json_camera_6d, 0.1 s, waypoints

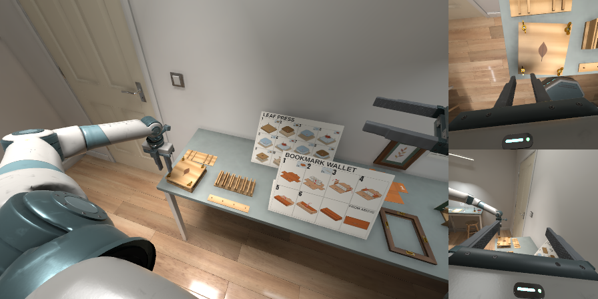R 376 -90 461, -78 -36 51, 62 -55 56, 128. L -292 94 921, 0 71 70, 96 18 -19, 40. Base. Camera 833, 0 -72 -70
{"right": {"position": [0.376, -0.090, 0.461], "rotation": [-0.081, -0.753, -0.653, 0.623, -0.550, 0.556], "gripper": 0.128}, "left": {"position": [-0.292, 0.094, 0.921], "rotation": [0.265, -0.676, 0.688, 0.964, 0.182, -0.192], "gripper": 0.040}, "base": [0.000, 0.000, 0.000]}

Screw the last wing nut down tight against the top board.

{"right": {"position": [0.377, -0.089, 0.461], "rotation": [-0.081, -0.752, -0.654, 0.624, -0.550, 0.555], "gripper": 0.128}, "left": {"position": [-0.310, 0.091, 0.847], "rotation": [-0.065, -0.694, 0.717, 0.998, -0.047, 0.045], "gripper": 0.040}, "base": [0.000, 0.000, -0.001]}
